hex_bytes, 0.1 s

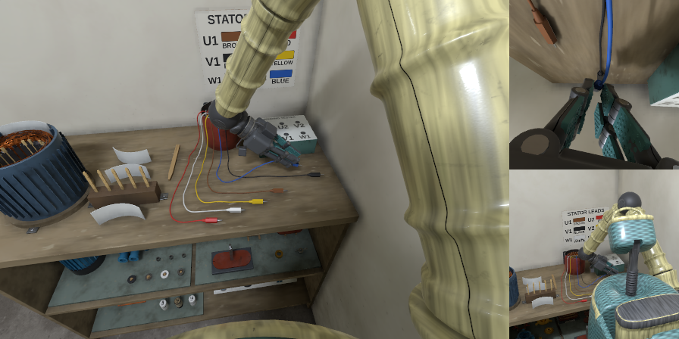R 106 464 548, 79 61 -6, 20 -16 97, 14. Camera 549, 0 68 73, 100 0 0

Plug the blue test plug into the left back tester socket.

7F985F7B683D87E8B7FFF
